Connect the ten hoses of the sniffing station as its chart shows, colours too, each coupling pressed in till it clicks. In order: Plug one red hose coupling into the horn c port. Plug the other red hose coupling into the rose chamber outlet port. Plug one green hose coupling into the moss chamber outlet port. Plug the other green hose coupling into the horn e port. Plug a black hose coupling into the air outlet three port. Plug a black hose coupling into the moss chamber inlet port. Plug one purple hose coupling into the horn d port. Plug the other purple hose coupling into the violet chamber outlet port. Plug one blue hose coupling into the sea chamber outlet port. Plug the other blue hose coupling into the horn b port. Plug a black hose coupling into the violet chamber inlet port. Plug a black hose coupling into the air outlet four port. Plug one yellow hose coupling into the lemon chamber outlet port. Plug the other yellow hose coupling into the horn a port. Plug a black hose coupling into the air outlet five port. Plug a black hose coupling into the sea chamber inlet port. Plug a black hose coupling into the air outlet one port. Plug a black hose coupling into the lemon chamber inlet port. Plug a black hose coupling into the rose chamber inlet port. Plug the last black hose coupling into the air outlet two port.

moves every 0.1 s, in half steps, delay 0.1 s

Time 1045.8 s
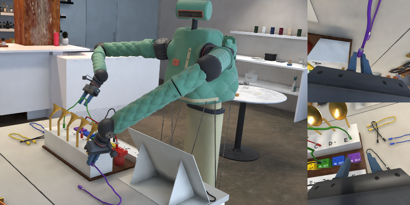C514 R399634751455577455430501571050e408562897 L438661605462589526425487435012e565545610

R507472505500476500500 L502392498482526512500e514444500
R507470505500476500500 L500390498480526511500
R508470503500476500500 L500390500478526511500
R508474503500478500500 L500390502480526511500
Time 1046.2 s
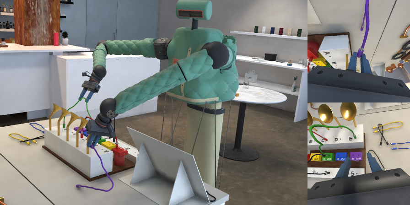C514 R400628752464577448419500558050e411558903 L438639605459589521417473452012e571531609

R508476503500480500500 L499392504480528511500
R506476503498482502500 L499394506479528509500e511458506
R506478503498484502500 L498394512479528509500e505452509
R506482503500488500500 L498398518479526509500e505452511
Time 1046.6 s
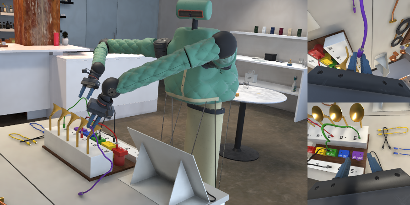C514 R401624752471577443411500546050e414556907 L438618606456588516412461474012e578519609

R506486501500490500500 L495396523479526509500
R506488501500492502500 L494402527479526509500
R504490501500494502500 L493400533479526509500
R504492501500496500500 L493400537477526507500e496454516
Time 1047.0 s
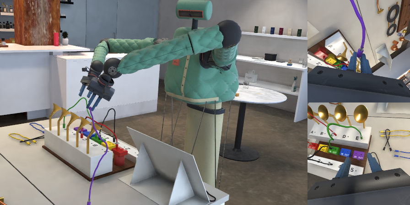C514 R401622753474577441408500540050e415555909 L436597611453587511412453497012e582508611

L492402543477526507500e489452519
L491404547477526507500e487456518
L491404547475528507500e489460519
L491402547475528505500e485460520
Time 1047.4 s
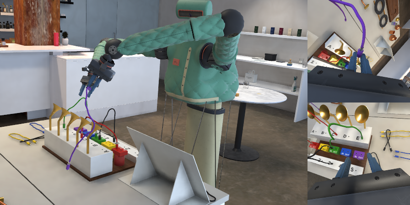C514 R401621753475577441408500539050e416554910 L434578620450586505416450522012e584497615

L492408543477524505500e485462520
L492412543479524505500e483464520
L492420545477524505500
L489420553475524505500
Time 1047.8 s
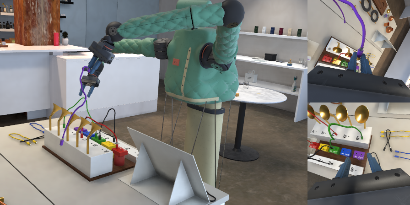C514 R401621753475577441408500539050e416554910 L431560629448585501424453544012e585487619

L487428563475524503500
L486438571475526503500
L484448574475526503500e461462531
L483460580475526503500
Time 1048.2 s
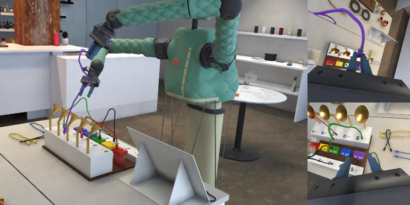C514 R401621753475577441408500539050e416554910 L428546642445584495435461565012e583479624

L482470586473526502500
L484484589473524502500
L483494593475524503500e442466542
L481502594476524501500
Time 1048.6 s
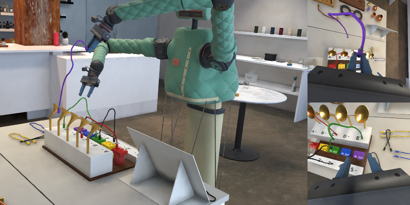C514 R401621753475577441408500539050e416554909 L423542660443581490448474581012e576470631

L481510594474524500500
L481518590474522500500
L484528587474522500500e426480550
L485536581474522498500e424484550
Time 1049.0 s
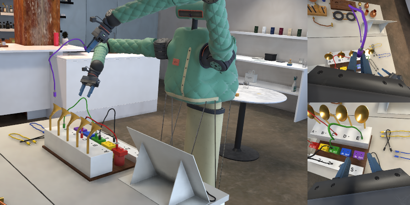C514 R401621753475577441408500539050e416554909 L418545679441579484463490592012e565462641

L485542577474524498500e422490550
L485550577474524498500e418496551
L488560573474522498500e414502553
L488562569474520498500e414508553
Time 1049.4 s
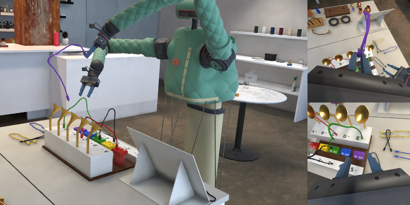C514 R401621753475577441408500539050e415554909 L414555695439577480479509597012e552458652

L489560563476520497500e418512549
L492556557478518497500e423516548
L493550550482516498500e429518543
L494542544484514498500
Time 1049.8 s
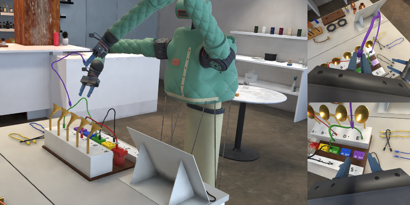C514 R401621753475577441408500539050e415554909 L411568708438574475492526596012e538458662

L495532534486510498500
L498524526488508498500
L499516518494506501500
L502508512496504501500
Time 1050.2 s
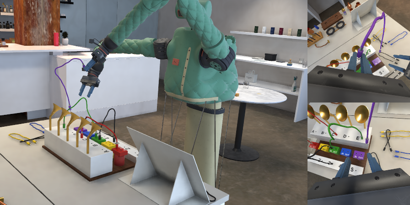C514 R401621753475577441408500539050e415554909 L410575714437573473500535594012e529460669

L503502505
hold
hold
hold
